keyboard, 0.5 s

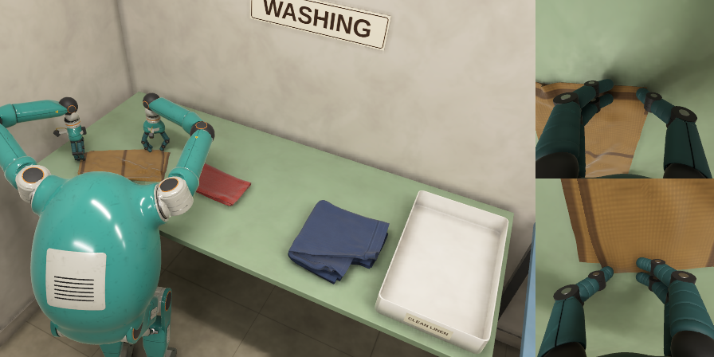R -445 1278 1650, -5 100 0, -100 -5 -8, 31, tips 0 -24 145, 12 24 147, -12 23 147. L -750 1279 1589, 2 100 -5, -16 5 99, 32, tips 0 25 145, 12 -24 146, -12 -24 146. Base. Camera 1297, 2 66 75, 100 -3 0

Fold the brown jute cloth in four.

R> a7 r1 x16 thumb 0 5 0 index 0 -6 0 middle 0 -6 0 L> d1 r1 s6 x13 thumb 0 -4 1 index 0 5 1 middle 0 5 1
